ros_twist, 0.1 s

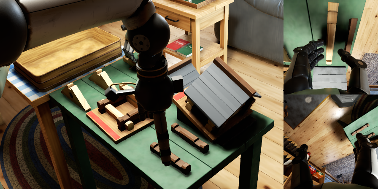R 466 -302 1161, 0 0 -100, 0 100 0, 126, tips 0 -75 145, 23 74 147, 0 74 147, -23 74 147. L 528 582 872, -1 1 -100, 89 45 -1, 37, tips 0 28 144, 23 -26 147, 0 -26 147, -23 -26 146. Base. Camera 385 -899 1680, 8 82 -57, 98 -16 -10

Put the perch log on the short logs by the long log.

right_twist: {linear: {x: 0.000, y: 0.000, z: 0.000}, angular: {x: 0.00, y: 0.00, z: 0.00}}
right_gripper: {position: 0.126}
right_thumb: {thumb_x: 0.000, thumb_y: 0.000, thumb_z: 0.000}
right_index: {index_x: 0.000, index_y: 0.000, index_z: 0.000}
right_middle: {middle_x: 0.000, middle_y: 0.000, middle_z: 0.000}
right_ring: {ring_x: 0.000, ring_y: 0.000, ring_z: 0.000}
left_twist: {linear: {x: -0.002, y: -0.010, z: -0.070}, angular: {x: 0.00, y: 0.00, z: 0.00}}
left_gripper: {position: 0.037}
left_thumb: {thumb_x: 0.000, thumb_y: 0.000, thumb_z: 0.000}
left_index: {index_x: 0.000, index_y: 0.000, index_z: 0.000}
left_middle: {middle_x: 0.000, middle_y: 0.000, middle_z: 0.000}
left_ring: {ring_x: 0.000, ring_y: 0.000, ring_z: 0.000}
cmd_vel: {linear: {x: 0.000, y: 0.000}, angular: {z: 0.00}}
